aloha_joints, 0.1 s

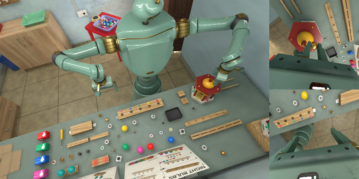R joints 132 76 -110 132 -113 117 -165, 337 -320 309, -1 1 -100, 0 -100 -1, 110. L joints 125 73 -117 116 130 -104 126, 408 367 251, 0 -1 -100, 80 -60 0, 23. Torso joints 335. Base. Camera 803 -149 1042, -51 0 -86, 19 98 -11
[2.177, 1.282, -2.047, 2.026, 2.261, -1.814, 2.204, 0.21, 2.302, 1.334, -1.917, 2.304, -1.979, 2.046, -2.872, 1.00, 0.335, 0.000, 0.000, 0.000]

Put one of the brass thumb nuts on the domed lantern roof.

[2.130, 1.318, -2.057, 1.937, 2.205, -1.775, 2.197, 0.00, 2.302, 1.334, -1.917, 2.303, -1.980, 2.046, -2.873, 1.00, 0.335, 0.000, 0.000, 0.000]
